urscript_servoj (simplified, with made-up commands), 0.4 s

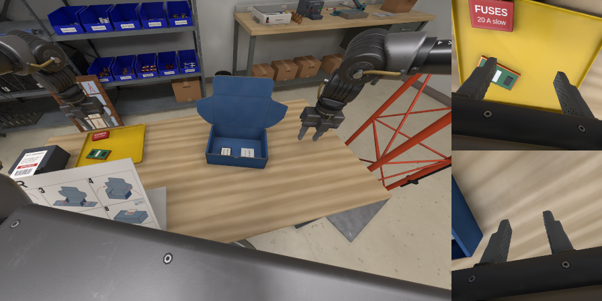R joints 113 27 -117 99 -71 16 -23, 548 -225 136, 3 0 -100, 7 -100 0, 44. L joints 116 62 -131 70 -78 18 -61, 489 621 107, -1 -2 -100, 38 -92 1, 78. Torso joints 673. Base. Head 10 54. Camera 122 13 560, 59 10 -80, 17 -98 0
right: servoj([1.9657, 0.4719, -2.0335, 1.7323, -1.2361, 0.2765, -0.4066])
right: rq_move(154)
left: servoj([2.0279, 1.0748, -2.2887, 1.2288, -1.3549, 0.3199, -1.0670])
left: rq_move(74)
set_torso([0.673])
set_base([0.000, 0.000, 0.0000])
set_head([0.1748, 0.9339])

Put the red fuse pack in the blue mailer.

right: servoj([1.9669, 0.4738, -2.0330, 1.7355, -1.2365, 0.2763, -0.4054])
left: servoj([1.8283, 0.9377, -2.4434, 0.7404, -1.2095, 0.5847, -1.2203])
set_base([0.000, 0.000, -0.0002])
